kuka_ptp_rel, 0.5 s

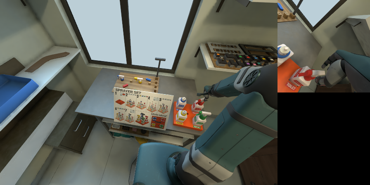R joints 24 19 123 -1 -20, 529 -206 210, -3 -21 -98, 99 -14 0, 19, tips 15 23 124, 16 71 126, 7 43 74. Torso joints 641. Base. Camera 14 187 825, 60 11 -79, 19 -98 0

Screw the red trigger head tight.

PTP_REL {A1 0.02, A2 0.90, A3 0.07, A4 -0.96, A5 -0.02}
GRIP(13.5)
SET_thumb({thumb_x -0.5, thumb_y 5.4, thumb_z -0.2})
SET_index({index_x 0.1, index_y -5.8, index_z 0.0})
